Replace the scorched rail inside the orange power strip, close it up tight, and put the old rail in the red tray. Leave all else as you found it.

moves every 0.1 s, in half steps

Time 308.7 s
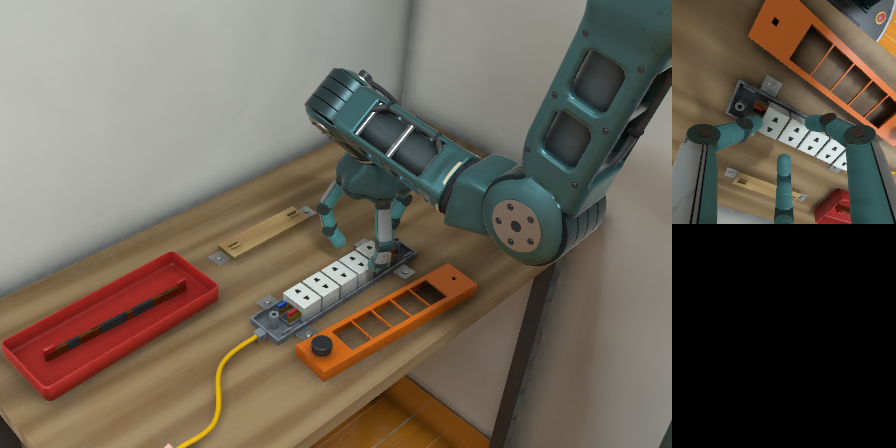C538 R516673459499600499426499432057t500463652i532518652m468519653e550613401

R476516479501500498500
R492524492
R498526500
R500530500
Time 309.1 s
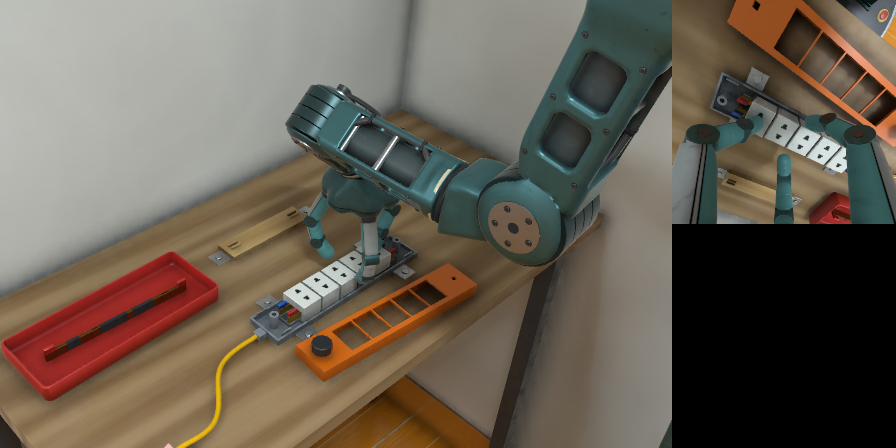C538 R513675457501600501426502433056t500464651i532518652m468519653e549613401

R498530499497498503500t500499502
Rt500498503
Rt500497503
Rt500497504
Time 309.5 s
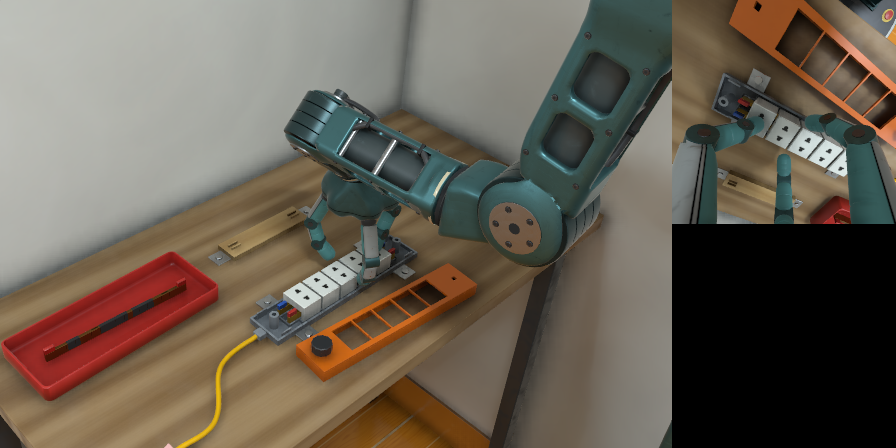C538 R514676457502600503426504433056t500465651i532518652m468519653e549613401

R498522499t500492504i503502500m497502500
R498502499t500485504i508505500m492505500
R499482496493496506500t500476502i512507500m487507500
R511470485495486503500t500470500i514508500m486508500
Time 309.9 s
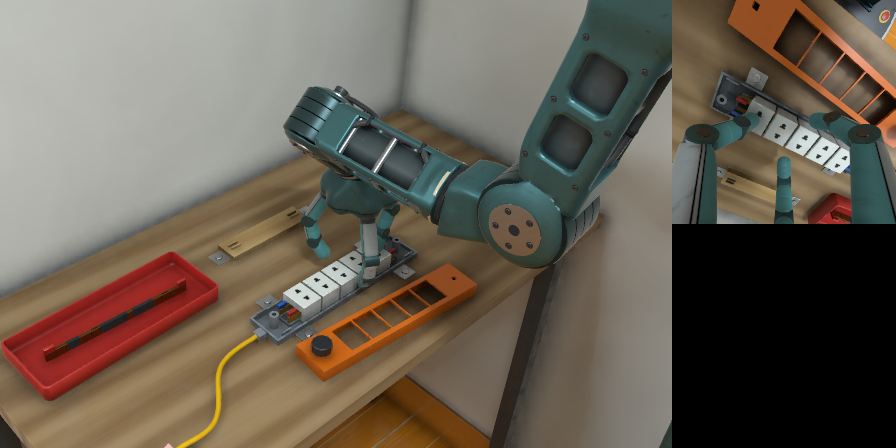C538 R513674456502600501427502432074t500453654i538522653m462522653e549613400

R525466467497474503500t500486498
R539476449499462502500t500499499
R543486442499456502500t500507500
R538498447498460500500
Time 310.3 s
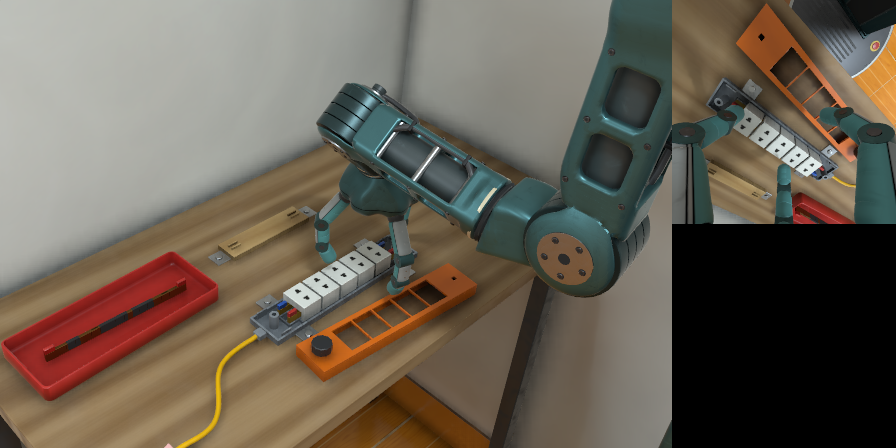C538 R520669448500600500445500417096t500441653i548528653m452528653e560614391

R527506460500468500500t500503500
R516508475500478500500
R512508482500486500500
R508506490500492500500
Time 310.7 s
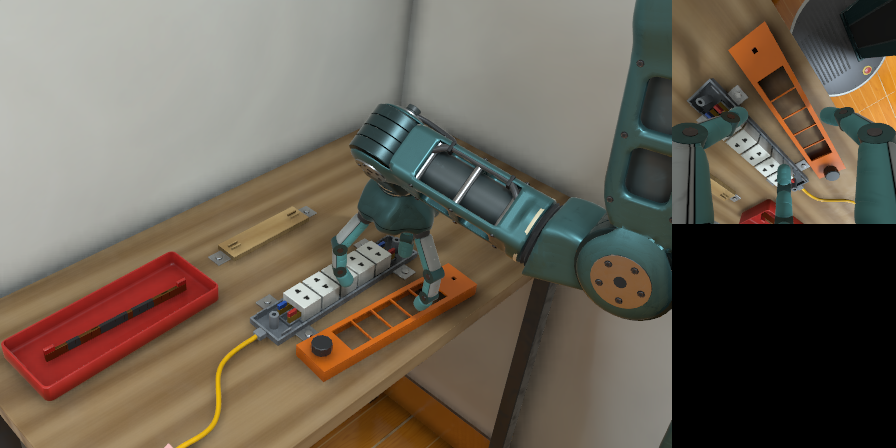C538 R524670441500600500460500408095t500444653i548528652m452528653e569614384

R504506493
hold
R500502500
hold
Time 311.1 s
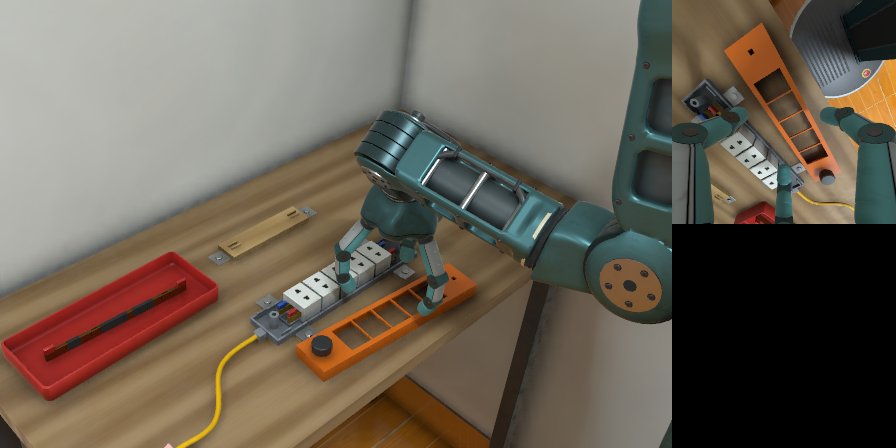C538 R524671440500600500462500408095t500444653i548528652m452528653e570613384

hold
R500516500
R500532500
R500544500
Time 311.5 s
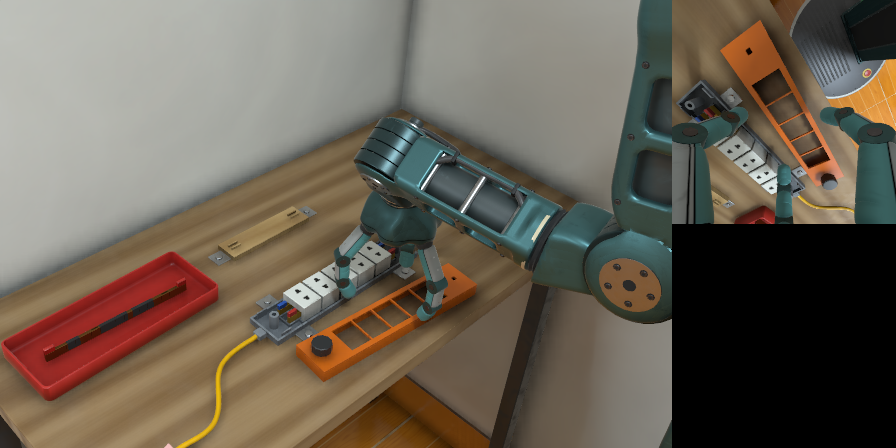C538 R525674440500600500462500408095t500444653i548528652m452528653e570613384

R500542500
R500534500
R500522500
R500510500
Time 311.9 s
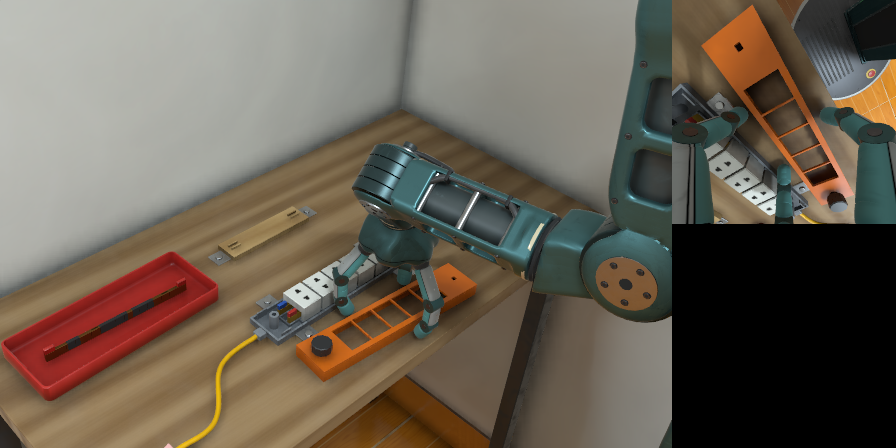C538 R525681440500600500462500408095t500444653i548528652m452528653e569614384

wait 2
Rt500502500i498499500m502499500
Rt500507500i493496500m507496500
Rt500511500i490494500m510494500
Rt500511500i490494500m510494500
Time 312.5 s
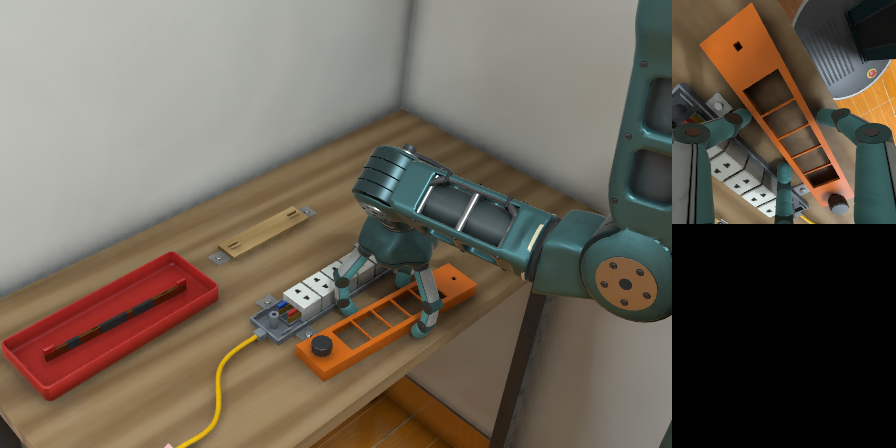C538 R524681440500600500462500408083t500450653i543525653m457525653e569614384

Rt500512500i490494500m510494500
Rt500502499i497498499m503498499
Rt500507498i489494498m509495498
Rt500512496i481489495m517490495
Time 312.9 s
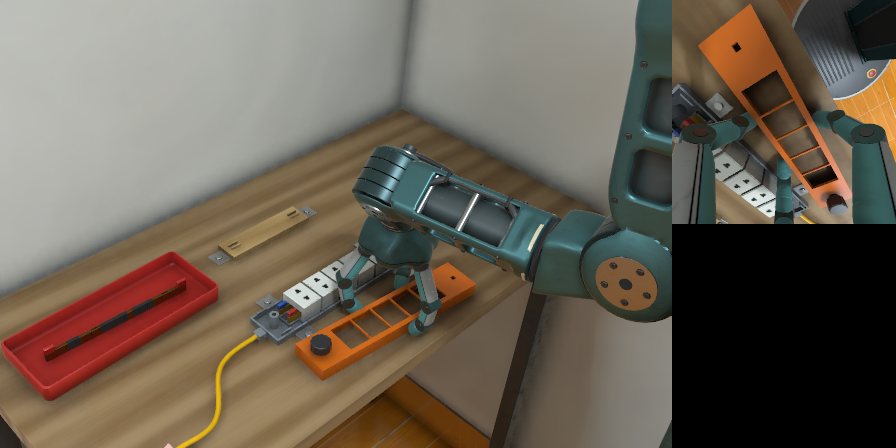C538 R524681440500600500462500408071t500457652i540523653m463521652e569614384

Rt500515496i478487494m519489494
R500494500
R500484500
R500474500
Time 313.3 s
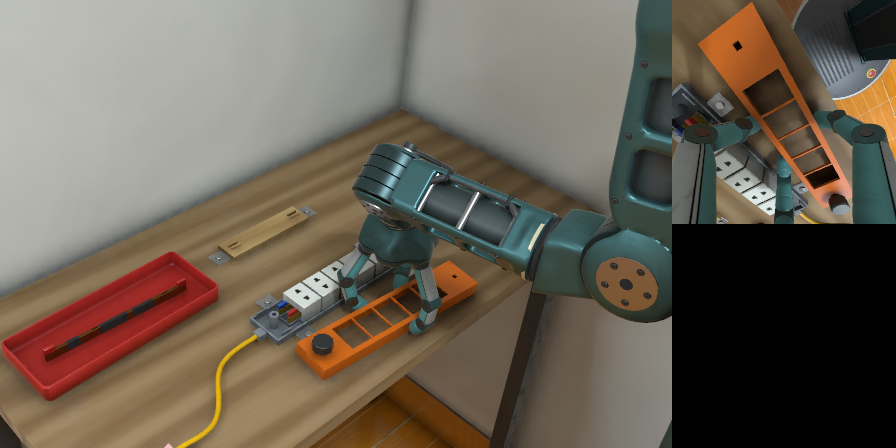C538 R525680440500600500462500408063t500463651i540523653m469518651e569614384

R500468500
R500464500
R497462503
R480466520498496500500
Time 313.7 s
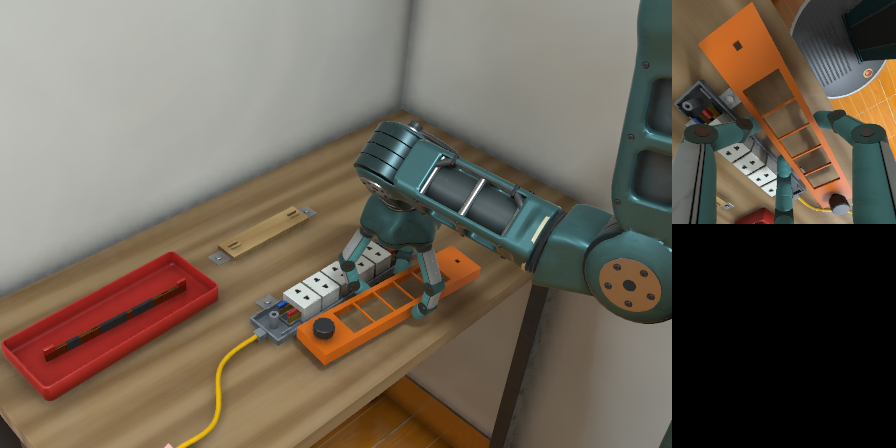C538 R524673441500600500462500408063t500463651i540523653m469518651e570613384

R462474539498494499500
R444486556497492497500
R435500562497490497500
R439512559498490499500
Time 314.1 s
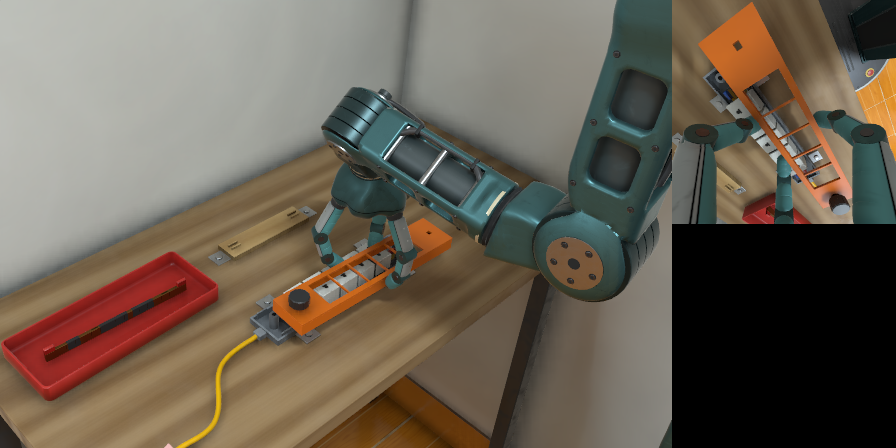C538 R514670450502600498467499406063t500463651i541523653m469518651e558614393

R452520547498492499500
R472520528
R490518509
R500512500
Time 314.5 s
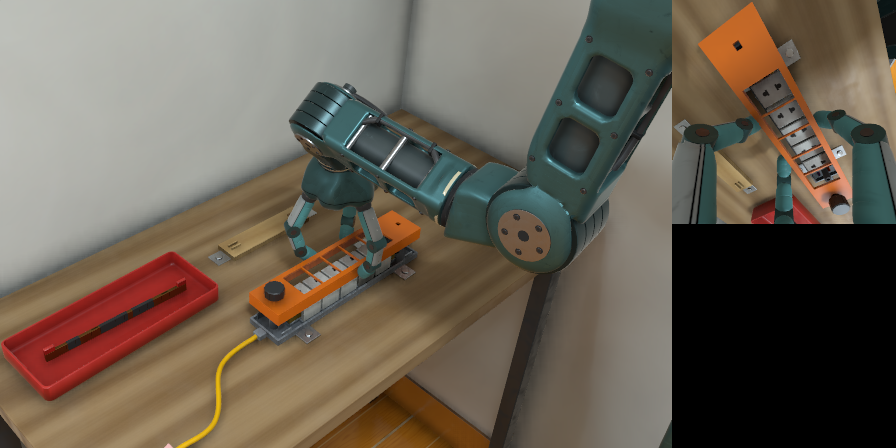C538 R508674457503600497470498405063t500463651i541523653m469518651e551613399

R501506498
R500502500
hold
hold
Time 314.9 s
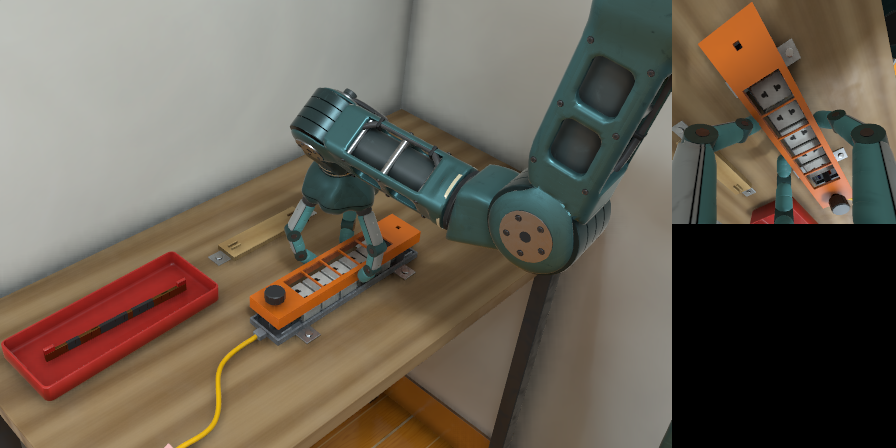C538 R508675457502600497470498405063t500463651i541523653m469518651e551613399

hold
R500504500
R500510500
R500512500
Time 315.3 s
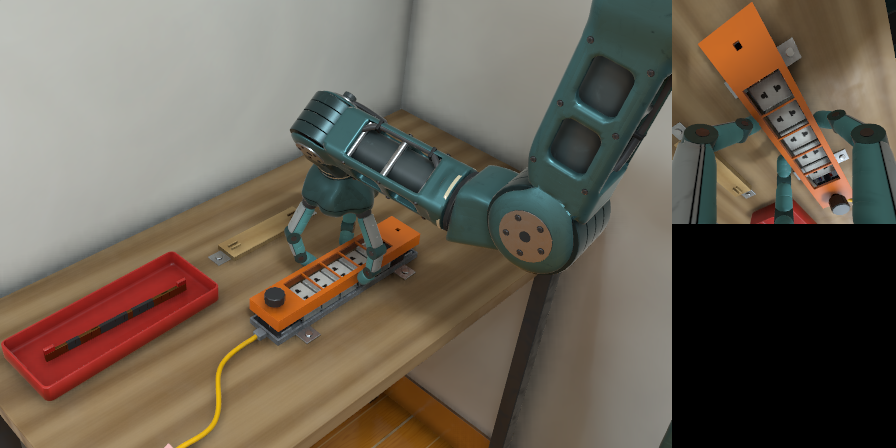C538 R508676457502600497470498405063t500463651i541523653m469518651e551613399

R500510500
R500506500
R500504500
hold
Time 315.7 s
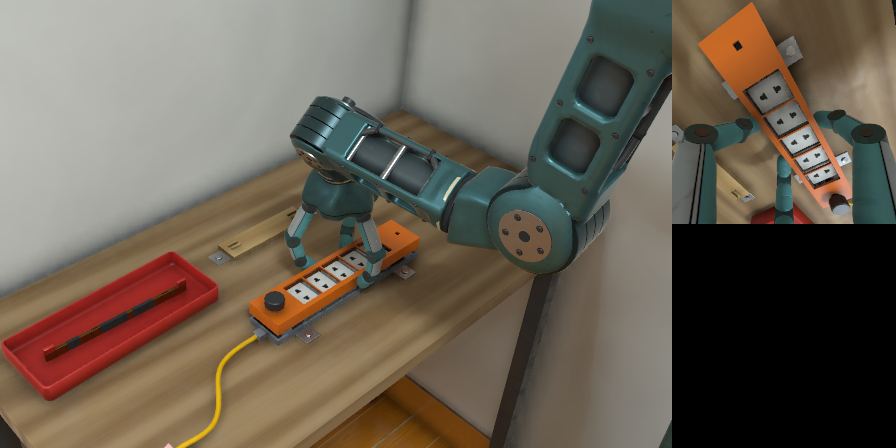C538 R508678457502600497470498405063t500463651i541523653m469518651e551613399

R500502500
R500502500
R500502500
hold
hold
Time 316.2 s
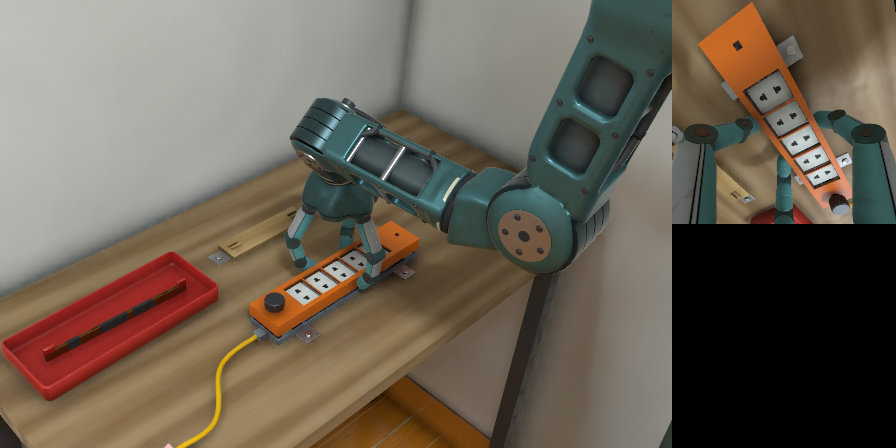C538 R508678457502600497470498405063t500463651i541523653m469518651e551613399

R500502500
R500504500
R500506500
R500506500
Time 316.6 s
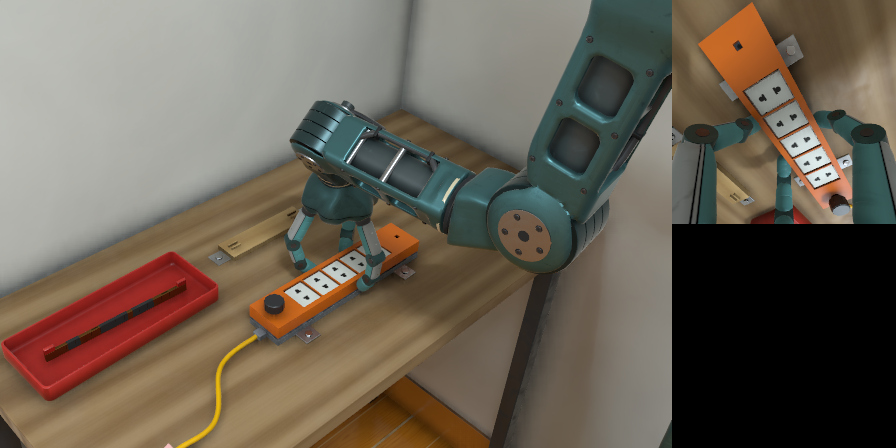C538 R508679457502600497470498405063t500463651i541523653m469518651e551613399

R500506500
R500504500
R500504500
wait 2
R500500500
hold
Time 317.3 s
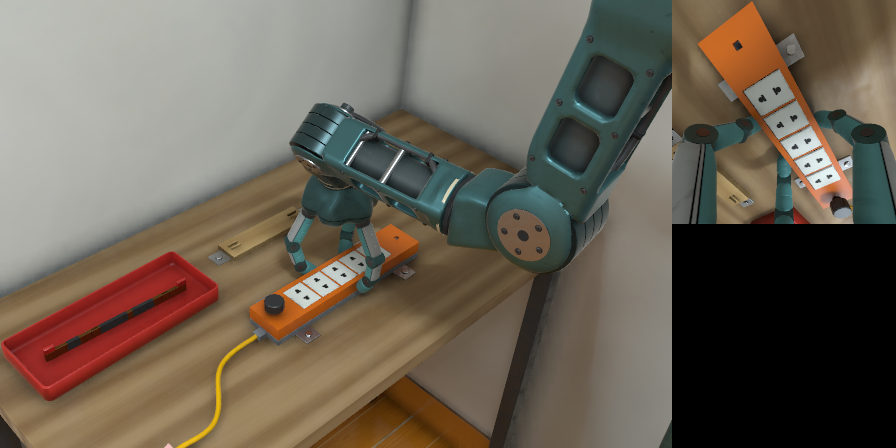C538 R508680457502600497470498405062t500464651i541524653m469518651e551613399

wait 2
Rt500508498m512493496
Rt500504499i481489495m508495498
Rt500495501i492495499m498501501
Rt500488502i501501500m489506502
Rt500487502i503502500m487507502
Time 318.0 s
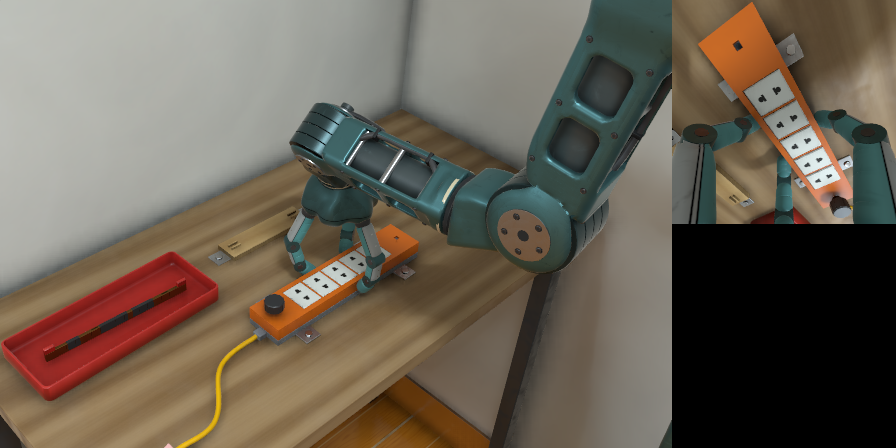C538 R508680457502600497470498405068t500459652i541524653m467519652e551613399

Rt500488501m487508501
Rt500495500m493504500
Rt500499500m498501500
hold
Rm501499500
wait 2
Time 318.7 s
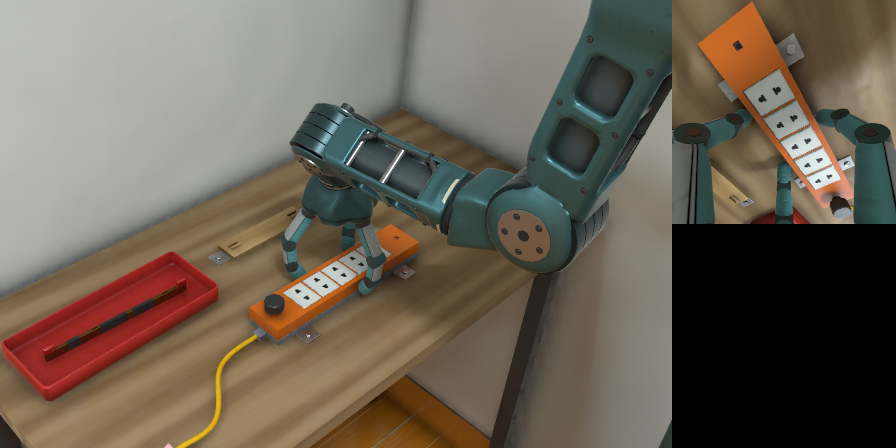C538 R508680457502600497470498405085t500449653i544525653m456525653e551613399

R500498500
R500486500e500486500
R500468500e500468500
R500452500e500456500
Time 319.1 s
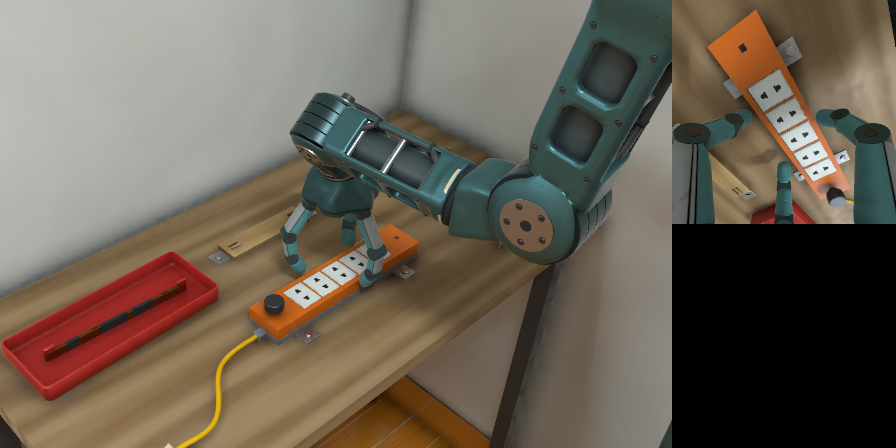C538 R508675457502600497470498405085t500449653i544525653m456525653e551611399

R500446500e500456500
R500450500e500456500
R500454500e500456500
R500464500e498456500
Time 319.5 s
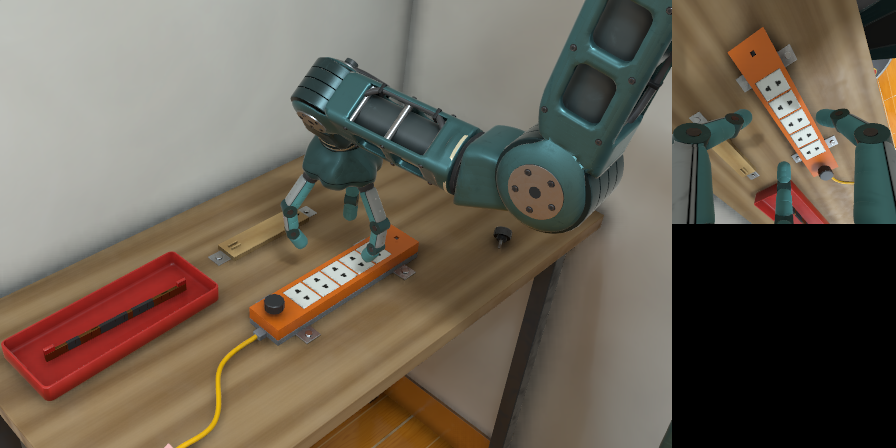C538 R508665457502600497470498405085t500449653i544525653m456525653e551601399

R500478500e498464500
hold
hold
hold
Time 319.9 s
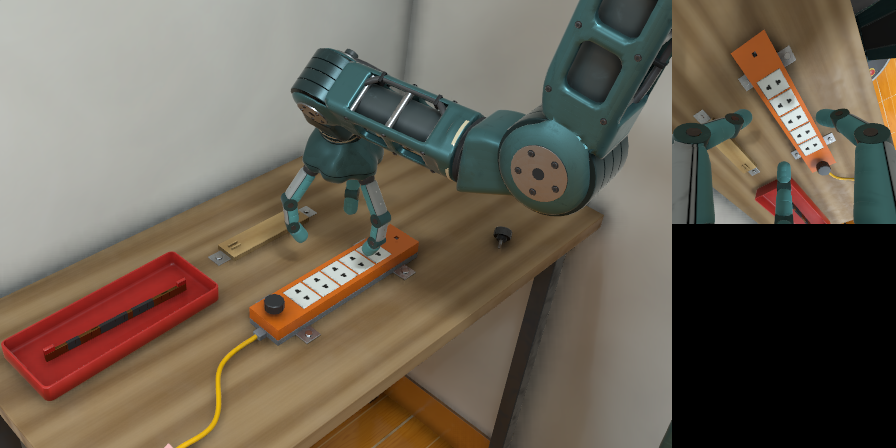C538 R508663457502600497470498405085t500449653i544525653m456525653e551597399

hold
R502498501500504500500i499500500
R516498506500524500500t500506500i495497500m505497500
R534496512500550500500t500512500i490494500m510494500
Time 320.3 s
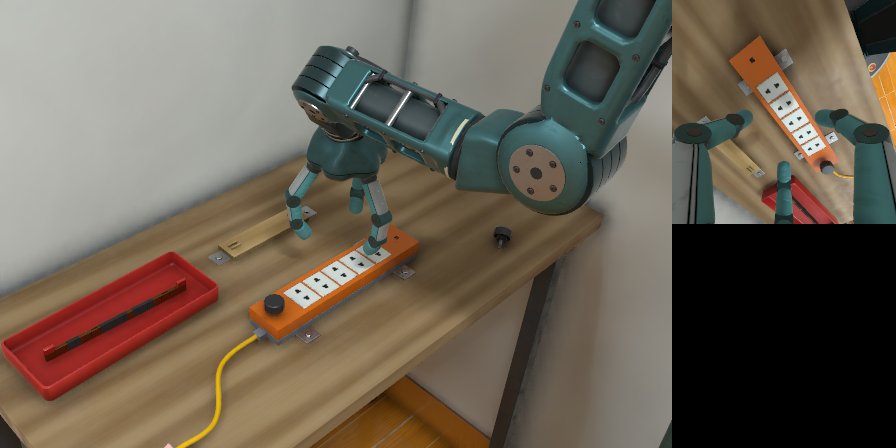C538 R510663458502600497460498408080t500452653i542524653m458524653e551597399

R552496518500578500500t500512500i490494500m510494500
R563498521500598502500t500512500i489494500m511494500
R570500523500608500500i490494500m510494500
R572502525500610500500t500504499i495497499m505497499
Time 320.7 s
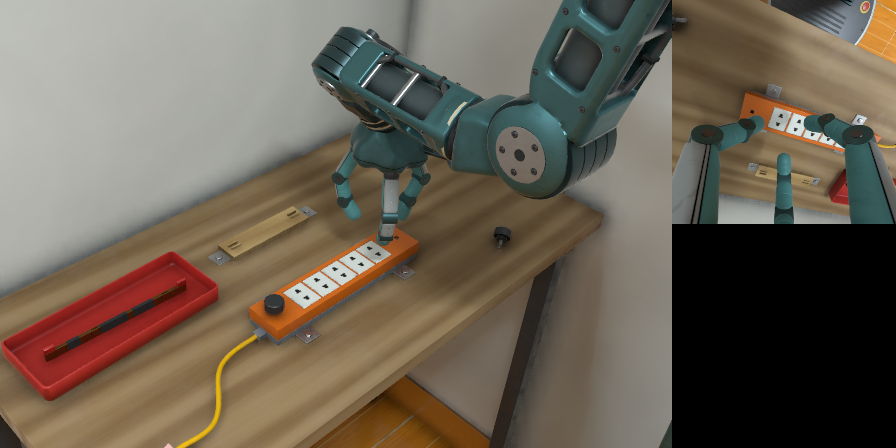C538 R523663462499600497411497455051t500466653i529517653m470517653e549596404

R572504523505610503500t500502500i499499500m502499500
R572506523510610506500t500501500i499499500m501499500
R571508521513608509500t500504499i495497499m505497499
R572508523515608511500t500502500i498499500m502499500
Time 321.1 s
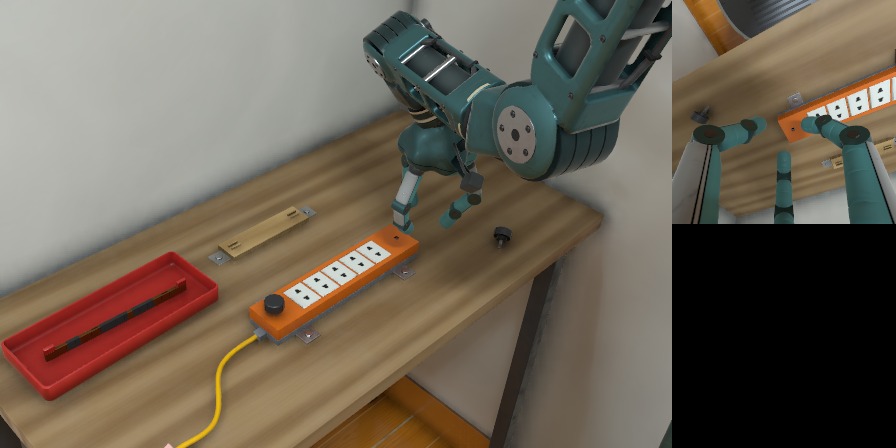C538 R537664467494600507405492529045t500468652i526515652m474515652e551595409

R571510521518608512500t500503499i497499499m503498499
R571512521516608513500t500505499i494497498m506497498
R572514523514608513500t500501500i499499500m501499500
R570514523508608515500t500503500i496498499m504498499
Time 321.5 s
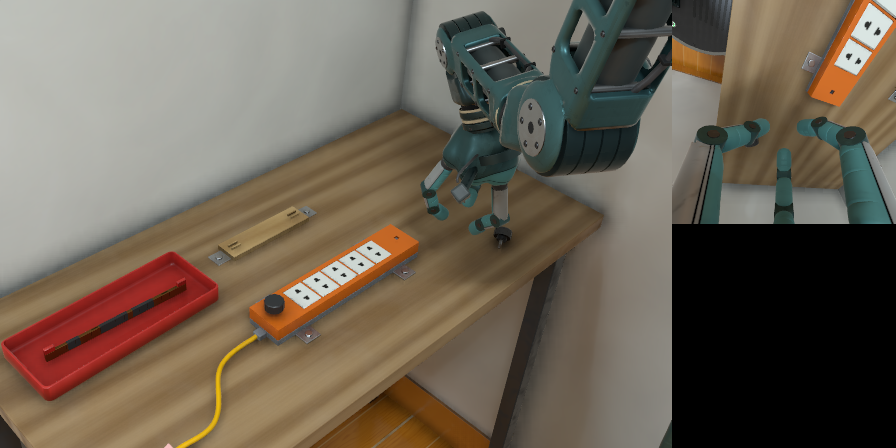C538 R552667472496598522452479585038t500472652i523513651m477513651e556596410

R566514524499604513500t500498501i504502501m496502501
R564514523491598513500i503502501m497502501
R552512520485578508500
R539512515485560506500
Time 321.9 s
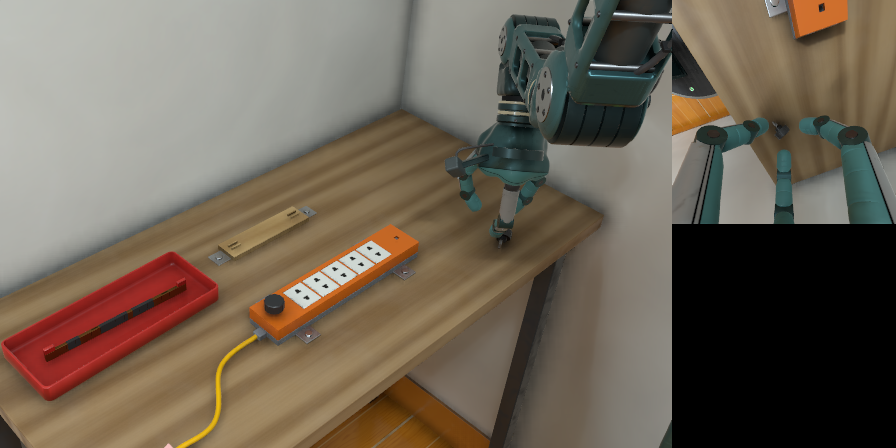C538 R563670476501599516513484598043t500470652i526515652m474515652e561593418

R525508510484540504500
R517506508482526503500
R510504506484514500500
R505502503488508501500
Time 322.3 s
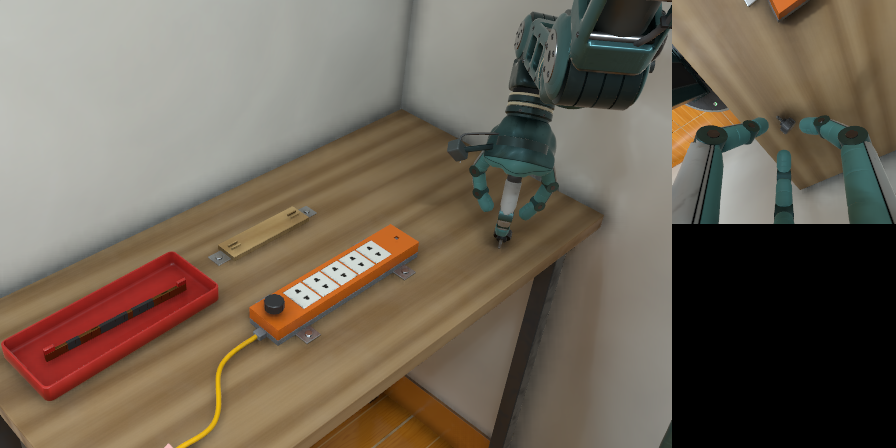C538 R567671477501600505530495595043t500470652i526515652m474515652e565589429

hold
R502500500498502500500
hold
hold
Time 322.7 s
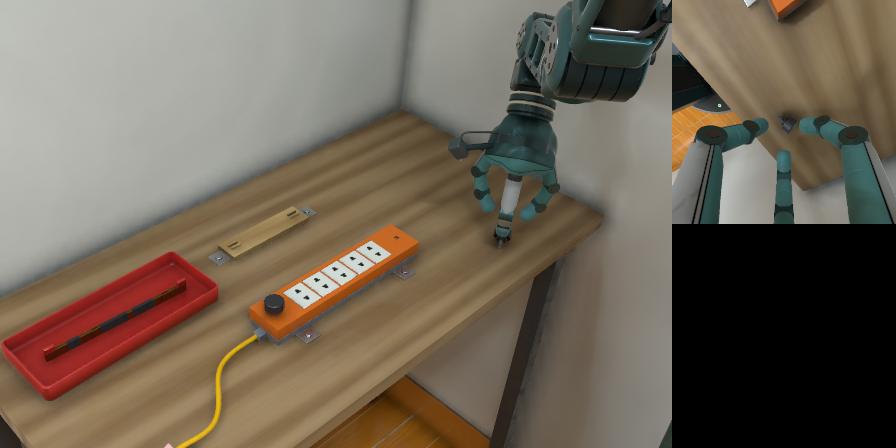C538 R567671477501600503532497595043t500470652i526515652m474515652e565588431

Rt500502501i503502500m497502500
Rt500503500
Rt500508497i502501500m498501500
Rt500508497
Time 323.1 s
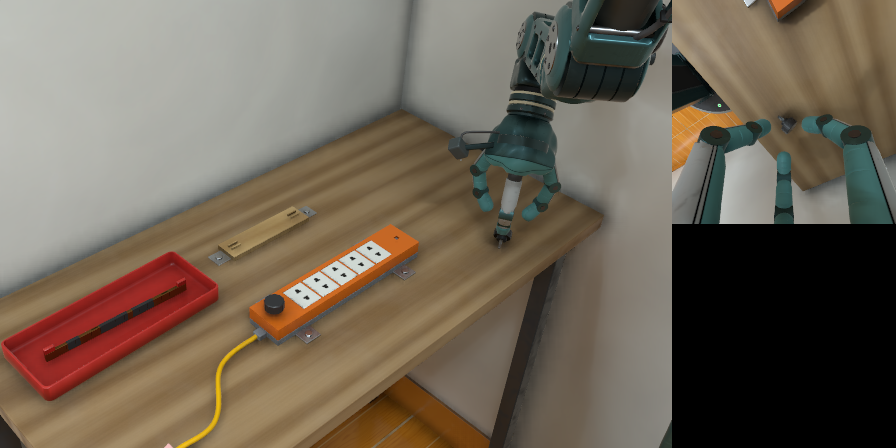C538 R567671477501600503532497595044t500475651i528516652m472516652e565588431

Rt500508497
Rt500508496
Rt500508496
Rt500508496
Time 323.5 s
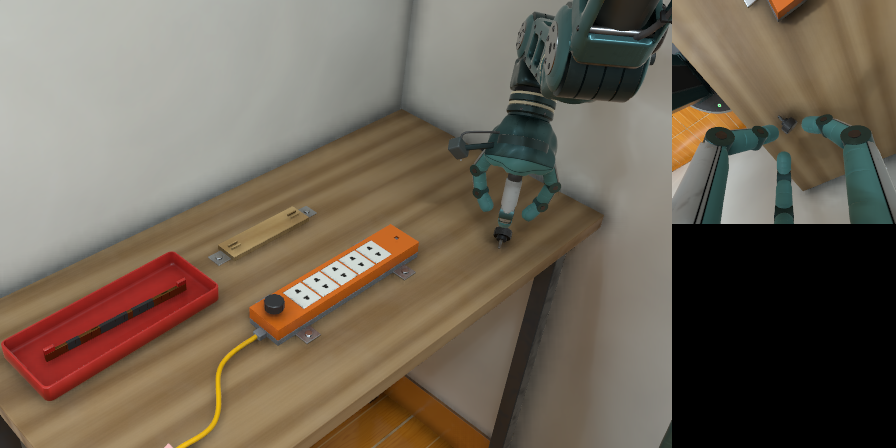C538 R567671477501600503532497595037t500485647i528516652m472516652e565588431

Rt500508496
Rt500507495
Rt500507495
Rt500507495
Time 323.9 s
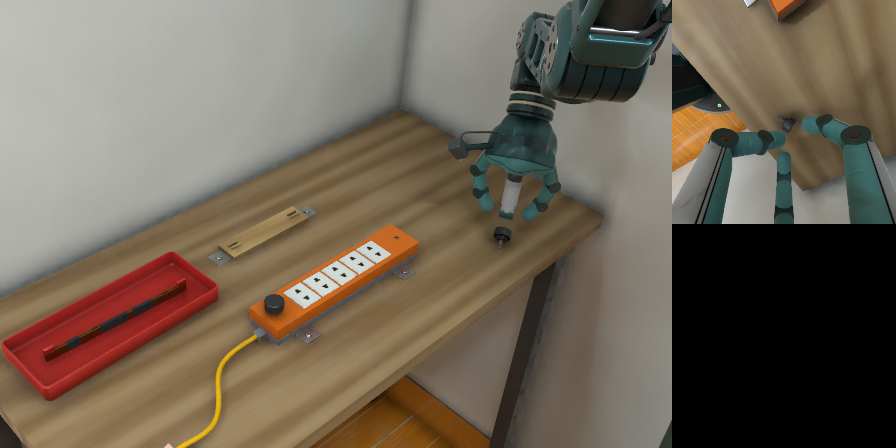C538 R567671477501600503532497595031t500494641i528516652m472516652e565588431

Rt500506496
Rt500505497
Rt500504498
Rt500504498
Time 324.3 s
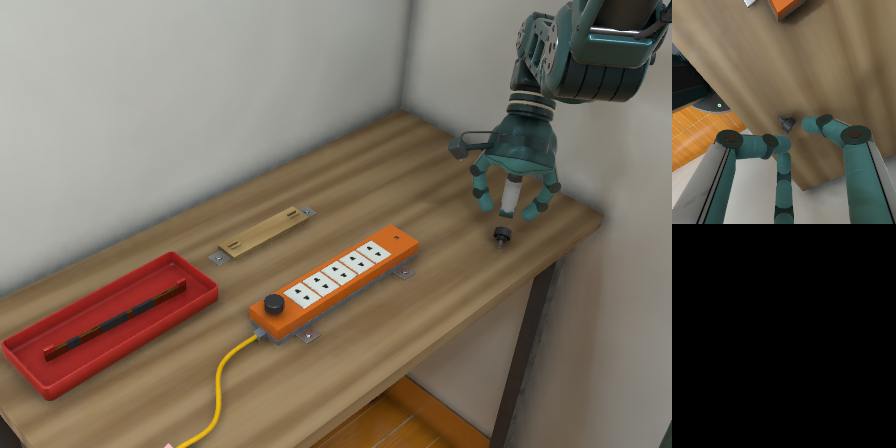C538 R567671477501600503532497595027t500500637i528516652m472516652e565588431

Rt500504498
Rt500504497
Rt500506494
Rt500505496
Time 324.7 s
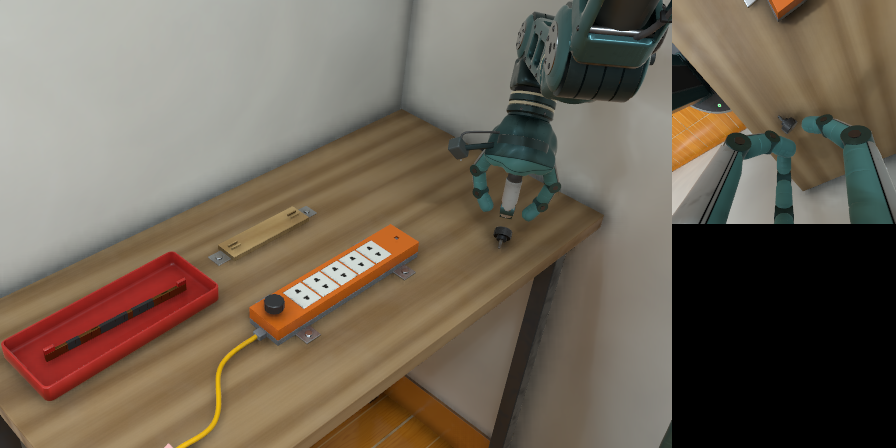C538 R567671477501600503532497595031t500506633i528516652m472516652e565588431

Rt500505496
Rt500505496
R500502500t500505496
R500518500498502500500t500505496
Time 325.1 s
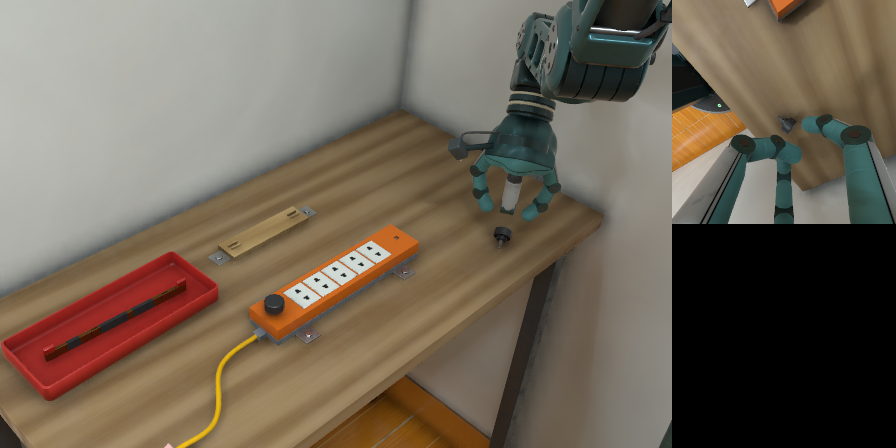C538 R567672477501600503532497595035t500513628i528516652m472516652e565588431

R500534500498506500500t500505496
R500540500496506501500t500505495
R500536500496506501500t500505495
R500524502t500504495
